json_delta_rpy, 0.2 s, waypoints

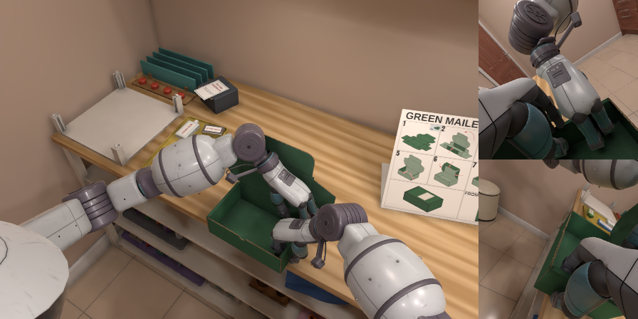R 658 -102 830, -1 -4 -100, 8 100 -4, 6, tips 22 49 151, 30 75 155, 5 77 154. L 730 -75 896, 1 -15 -99, -2 99 -15, 19, tips 21 -38 153, 30 -77 154, 6 -78 154. Base. Camera 156 -316 1770, 56 40 -72, 55 -84 -4

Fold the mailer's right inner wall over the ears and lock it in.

{"right": {"position": {"x": 0.4, "y": -0.2, "z": -2.0}, "rotation": {"roll": -0.2, "pitch": 0.2, "yaw": 0.2}, "grip": 0.00, "thumb": {"thumb_x": 1.1, "thumb_y": 6.2, "thumb_z": -1.9}, "index": {"index_x": -0.3, "index_y": -4.1, "index_z": -1.4}, "middle": {"middle_x": 0.2, "middle_y": -0.3, "middle_z": -1.0}}, "left": {"position": {"x": 0.0, "y": 0.0, "z": -20.0}, "rotation": {"roll": 0.5, "pitch": 0.2, "yaw": 0.0}, "thumb": {"thumb_x": 0.0, "thumb_y": 0.2, "thumb_z": 0.0}, "index": {"index_x": 0.0, "index_y": -1.5, "index_z": 0.7}, "middle": {"middle_x": 0.0, "middle_y": -0.2, "middle_z": 0.1}}, "base": {"forward": 0.4, "left": 0.3, "turn_left": 0.0}}
